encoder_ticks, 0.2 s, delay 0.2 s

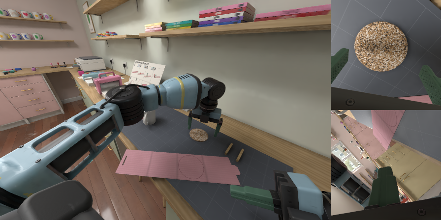R joints -41 127 63 126 -14 23 -152, 402 -40 962, -8 93 -36, -33 -37 -87, 0. L joints 127 11 -93 57 95 -91 50, 645 92 908, 1 0 -100, 9 -100 0, 110. Torso joints 341. Base. Camera 213 45 1264, 74 43 -52, 50 -87 0
1581,3495,2762,3481,1889,2314,317,0,3499,2178,988,2693,3133,1011,2618,110,341,0,0,2048

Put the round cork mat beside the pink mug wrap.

1581,3494,2761,3481,1889,2315,317,0,3475,2185,985,2680,3118,1028,2597,110,341,0,0,2048
